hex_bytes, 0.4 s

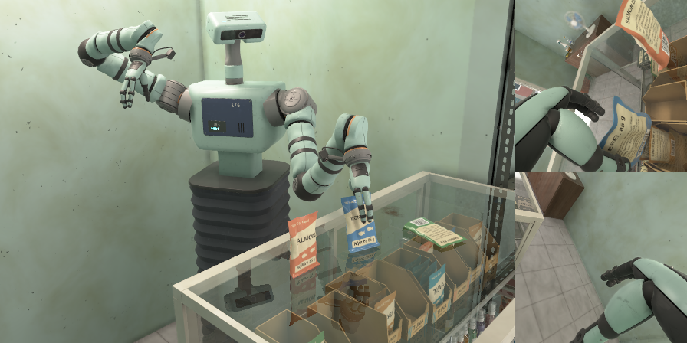R -350 207 1341, 0 100 0, -35 0 -94, 81, tips 13 -10 103, 18 89 104, 3 90 105. L 231 437 1021, 14 99 -2, 1 2 100, 61, tips 13 -2 104, 17 -76 105, 4 -76 105. Camera 530, -1 31 95, 100 3 0

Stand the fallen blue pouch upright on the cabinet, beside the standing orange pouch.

8008008008008008000008008008008008008008008008007EF7927D379D93950A3F7800800800800800800800800800
